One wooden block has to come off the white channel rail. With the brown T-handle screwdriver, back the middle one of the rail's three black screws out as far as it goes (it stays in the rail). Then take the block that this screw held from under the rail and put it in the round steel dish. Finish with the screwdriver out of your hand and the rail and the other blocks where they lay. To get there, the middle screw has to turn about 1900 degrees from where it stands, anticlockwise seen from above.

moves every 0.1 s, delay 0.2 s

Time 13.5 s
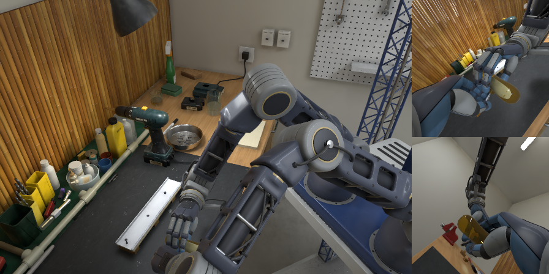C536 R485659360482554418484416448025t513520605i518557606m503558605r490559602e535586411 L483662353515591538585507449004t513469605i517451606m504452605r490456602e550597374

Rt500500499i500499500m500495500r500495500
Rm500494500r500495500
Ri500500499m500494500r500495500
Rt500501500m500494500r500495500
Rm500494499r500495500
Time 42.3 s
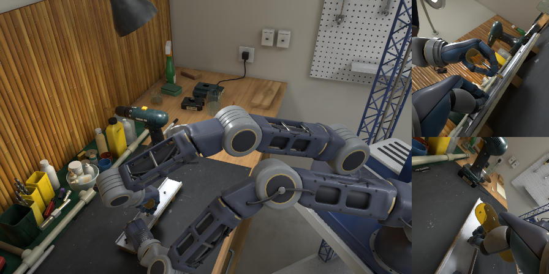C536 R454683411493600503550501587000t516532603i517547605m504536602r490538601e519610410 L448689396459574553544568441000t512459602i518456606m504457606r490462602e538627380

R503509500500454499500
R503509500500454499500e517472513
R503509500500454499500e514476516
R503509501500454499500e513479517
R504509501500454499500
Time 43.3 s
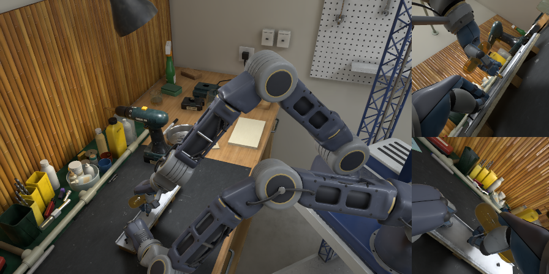C536 R454683411496600494410500544000t516532603i517547605m504536602r490538601e537580422 L448689396459574553544568441000t512459602i518456606m504457606r490462602e538627380

R503510502500470499500
R503511502501474499500
R503511502501474498500e485526572
R503510503500473498500e486536574
R503510502500472499500e487545569
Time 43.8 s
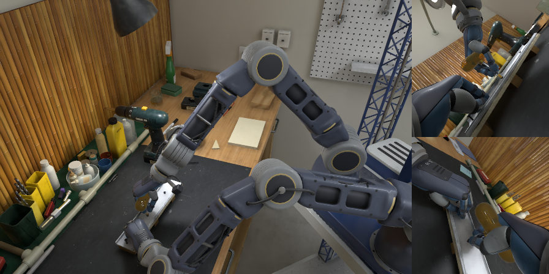C536 R455683411501600494402500479000t516532603i517547605m504536602r490538601e534584451 L448689396459574553544568441000t512459602i518456606m504457606r490462602e538627380

R503510502500471499500
R503510502500467499500
R502509503500462499500
R502509503500458499500
R502509503500456500500
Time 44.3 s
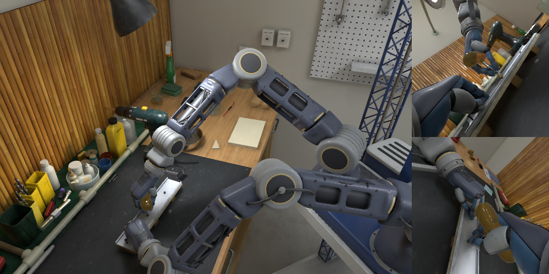C536 R454683411504600496422500437000t516532603i517547605m504536602r490538601e530604477 L448689396459574553544568441000t512459602i518456606m504457606r490462602e538627380

R502509503501454500500
R501509502501454500500
R501509502501454500500e474533465
R501509502501454500500
R501509502501454500500
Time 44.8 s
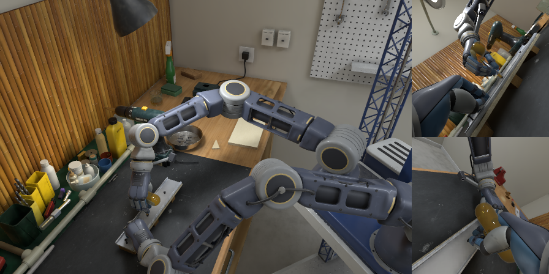C536 R454682412506600500489500401000t516532603i517547605m504536602r490538601e521631479 L448689396459574553544568441000t512459602i518456606m504457606r490462602e538627380

R501509501501454500500
R501509501501460500500
R501509501501470500500
R501505502
R501500502501499500500
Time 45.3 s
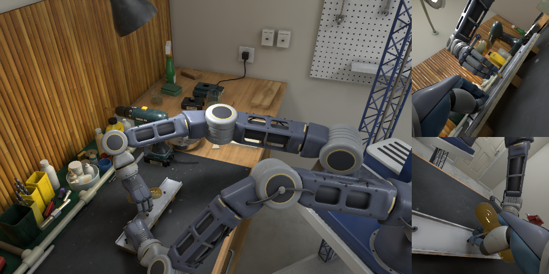C536 R454682412504600503563500422000t516532603i517547605m504536602r490538601e510638453 L448689396459574553544568441000t512459602i518456606m504457606r490462602e538627380

R501494502501504500500
R502488502501503500500
R502488501501509500500
R501494500500520500500e507498530
R501498501500535501500e513498551
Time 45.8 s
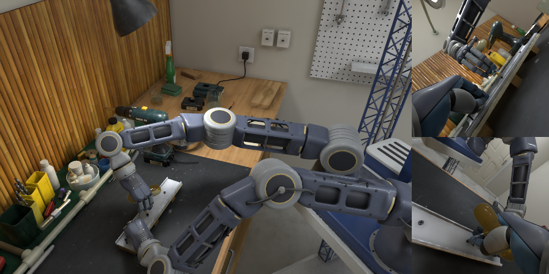C536 R454680412504600505569500427000t516532603i517548605m504537603r490538601e509636449 L448689396459574553544568441000t512459602i518456606m504457606r490462602e538627380

R502499501500548501500
R502498501500556500500
R502499500499558500500e531475552
R502499500499555501500
R503498500499550501500
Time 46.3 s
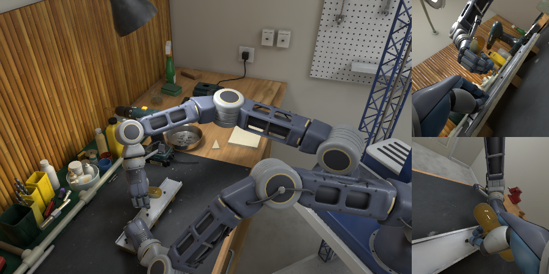C536 R454679412507600502495502400000t516532603i517547605m504537603r490538601e522628480 L448689396459574553544568441000t512459602i518456606m504457606r490462602e538627380

R503499500499546501500e522444498 L502507500
R502499499499541501500
R502499499499538500500
R502499499500536500500
R501499500500533500500
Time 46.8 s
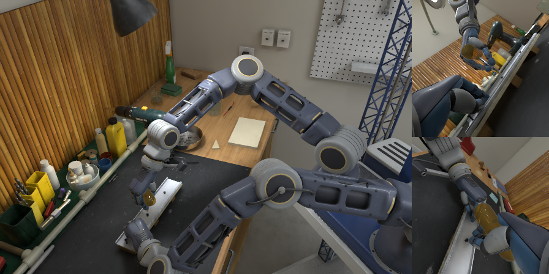C536 R455679412505600496425501433000t516532603i517547605m504537603r490538601e531605480 L448689396459574553544568441000t512459602i518456606m504457606r490462602e538627380

R501498499500531501500
R501497500500530501500
R501496500500532500500e510482434
R500498500500538500500e507492444 L501507501
R500498499500544501500
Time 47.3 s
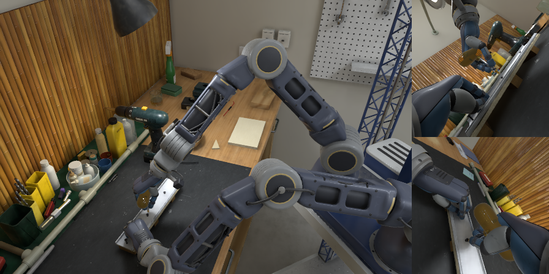C536 R455679412502600494400501493000t516532603i517547605m504537603r490538601e539578437 L448689396459574553544568441000t512459602i518456606m504457606r490462602e538627380

R500499499501549501500
R500500500501554500500
R501501500501557499500
R501501499500558499500e477530476
R502502499500559499500t501514495i500488495m500498499
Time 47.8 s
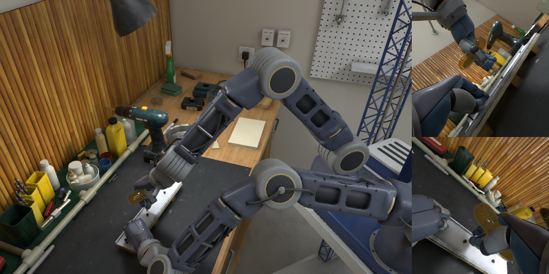C536 R455678412496600494424501565000t516532603i517547605m504537603r490538601e538580420 L448689396459574553544567441000t512459602i518456606m504457606r490462602e538627380

R502502499500559499500
R501501499500558499500
R500500500500557499500e468554496
R501500500500549499500
R501501501500538499500
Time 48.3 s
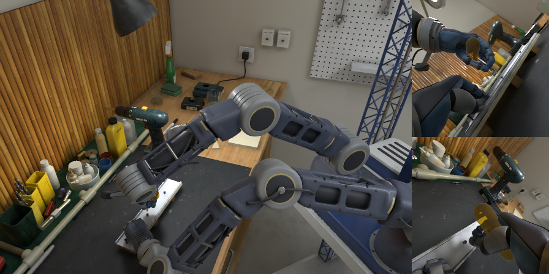C536 R454679411493600500521501598000t516532603i518547605m504537603r490538601e525599409 L448689396459574553544568441000t512459602i518456606m504457606r490462602e538627380

R501500501500524499500
hold
R501499500500502500500
L502507500
hold
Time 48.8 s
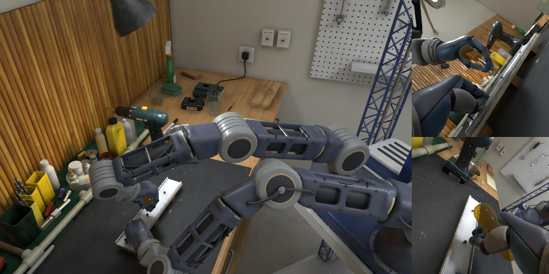C536 R454679411495600504572500569000t516532603i518547605m504537603r490538601e516617410 L448689396459574553544568441000t512459602i518456606m504457606r490462602e538627380

R500501500500503500500
R500503500500507501500
R500504501500507501500 L502507501
R500503501
R501504500499501500500t502514494m500498498
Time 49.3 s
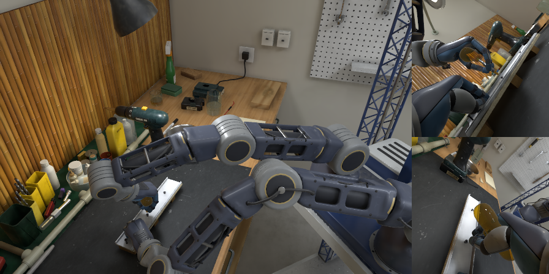C536 R454680411495600505576501565000t516532603i518547605m504537603r490538601e515620411 L448689396459574554544568441000t512459602i518456606m504457606r490462602e538627380

R501505500
R501504501
R501503500
R501503500
hold
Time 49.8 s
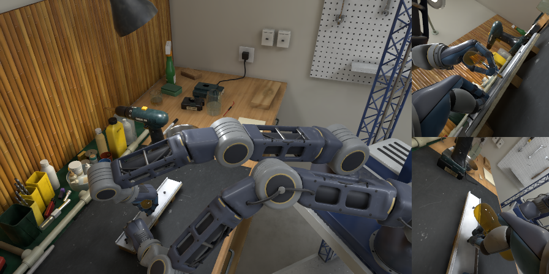C536 R454682412495600504578501562000t516533603i518547605m504536602r490538601e514621411 L448689396459574553544568441000t512459602i518456606m504457606r490462602e538627380

hold
R502506500
R503509500500499500500
R503509500500490500500
R502509499500480499500t499513495m500501501
R502509499500467499500
R502509499500457499500e518462495
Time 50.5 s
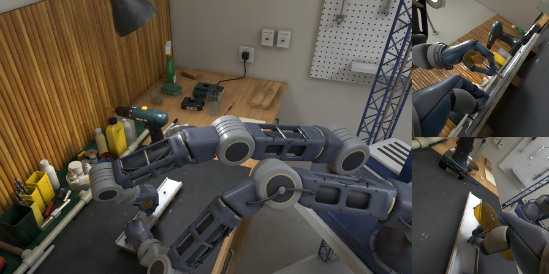C536 R454682412494600504572502569000t517533603i518546605m504535601r490538601e516616410 L448689396459574553544568441000t512459602i518456606m504457606r490462602e538627380

R503509500500453499500e520460500
R503509500500452499500e521462503
R504509500500451500500e521465506
R504509500500451500500e520468510
R504509500501451499500e518473513
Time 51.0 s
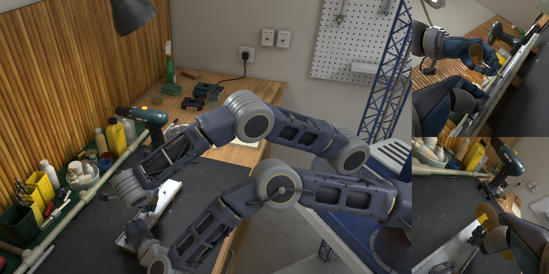C536 R454682411493600499512501599000t516532603i518546605m504536602r490538601e525599409 L448689396459574553544568441000t512459602i518456606m504457606r490462602e538627380

R504509501501451499500
R504509501500451499500
R504509502500451499500
R504509502501451499500
R504509502501452499500
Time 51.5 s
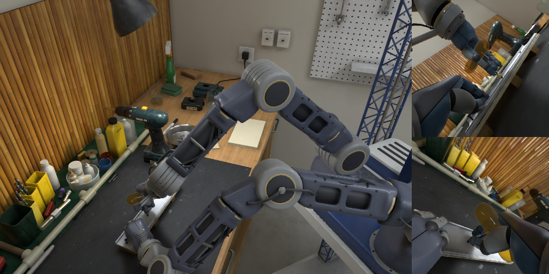C536 R454682411495600494431501573000t516532603i518546605m504536602r490538601e535584417 L448689396459574553544568441000t512459602i518456606m504457606r490462602e538627380

R504509502501459499500
R504509502500466498500
R503510502501469498500
R502510503501471499500
R503510503500472499500e485526571
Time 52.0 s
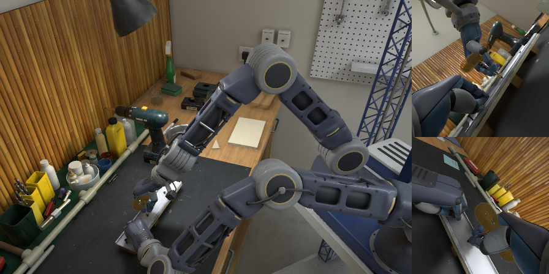C536 R455682411500600493400500505000t516533603i518546605m504536602r490538601e538579430 L448689396459574553544568441000t512459602i518456606m504457606r490462602e538627380

R502510503500472498500e485537574
R502510503500471499500e486548573
R502510502500468499500e487562570
R502509503501464499500e486572559
R502509503500461499500e486575543
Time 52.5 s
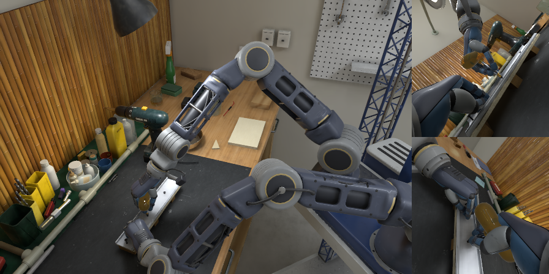C536 R455682411504600494410501456000t516533603i518546605m504536602r490538601e532592466 L448689396459574553544568441000t512459602i518456606m504457606r490462602e538627380

R501509503500458500500e484570523
R501509503500455500500e481562504
R501509502500453500500e477550486
R501509502501452500500e474539471
R501509502501451500500
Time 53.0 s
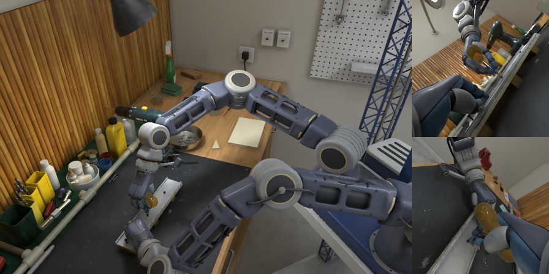C536 R455682412506600498461501408000t516533603i518546605m504536602r490538601e525626484 L448689396459574553544567441000t512459602i518456606m504457606r490462602e538627380

R500509502501451500500
R500509501501451500500
R500509500501455500500
R501509500501464500500
R501507500501477500500
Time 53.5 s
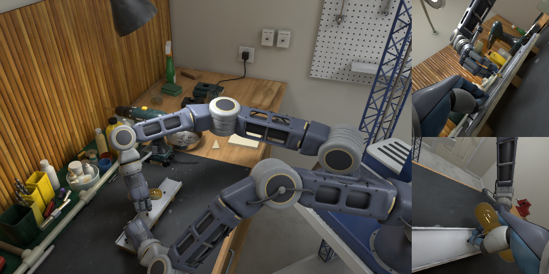C536 R454682412505600503545500411000t516533603i518547605m504537602r490538601e512637462 L448689396459574553544567441000t512459602i518456606m504457606r490462602e538627380

R501502501501493500500
R501496501501503500500
R501490501501504501500
R502487500500506501500
R502491500500515500500e506498524
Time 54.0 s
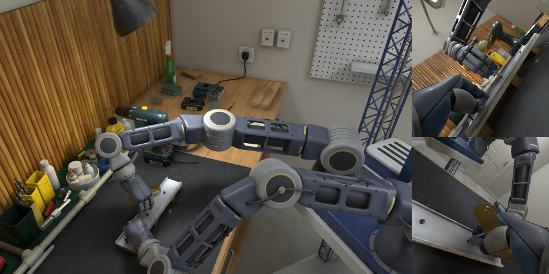C536 R454681412505600505569501428000t515533603i518547605m503537603r490538601e509636449 L448689396459574553544568441000t512459602i518456606m504457606r490462602e538627380

R501496501500528500500
R501499501500543500500
R502498501500554501500
R503499501500558501500e531481560
R503498500499556500500
